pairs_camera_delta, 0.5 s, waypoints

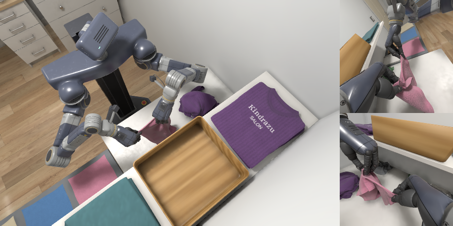R -158 100 1021, 31 0 95, 76 59 -25, 0, tips 16 43 125, 22 55 127, 4 49 127, -12 47 122, -28 49 109. L -48 21 1018, 1 37 93, 54 -78 31, 0, tips 15 -36 125, 21 -50 126, 5 -52 125, -13 -47 122, -28 -49 109. Base. Camera 1286, 0 -37 -93

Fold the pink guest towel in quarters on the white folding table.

R: position x=+0 y=-12 z=-44 rotation rx=-13.7 ry=-11.1 rz=+2.0 grip=+1 thumb thumb_x=+6 thumb_y=+49 thumb_z=-30 index index_x=-4 index_y=-32 index_z=-16 middle middle_x=+1 middle_y=-15 middle_z=-9 ring ring_x=+0 ring_y=+0 ring_z=+0 little little_x=+0 little_y=+0 little_z=+0 | L: position x=-6 y=-5 z=+9 rotation rx=+0.1 ry=+0.3 rz=+0.4 grip=-1 thumb thumb_x=+7 thumb_y=-47 thumb_z=-28 index index_x=-3 index_y=+27 index_z=-14 middle middle_x=+0 middle_y=+13 middle_z=-8 ring ring_x=+0 ring_y=+0 ring_z=+0 little little_x=+0 little_y=-1 little_z=+0 | base forward=+0 left=+0 turn_left=+0.0
